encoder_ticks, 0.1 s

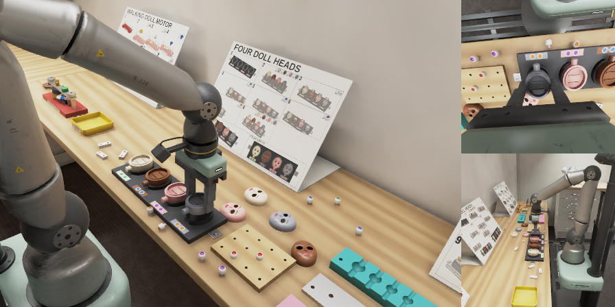R joints 0 -12 -19 136 -5 56 -16, 300 -103 60, 0 0 -100, 1 100 0, 50. Torso joints 325. Base. Camera -98 -594 558, 60 61 -52, 73 -68 5
2049,1908,1832,3593,1995,2685,1868,50,325,0,0,2048

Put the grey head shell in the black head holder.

2049,1911,1832,3596,1996,2680,1868,40,325,0,0,2048
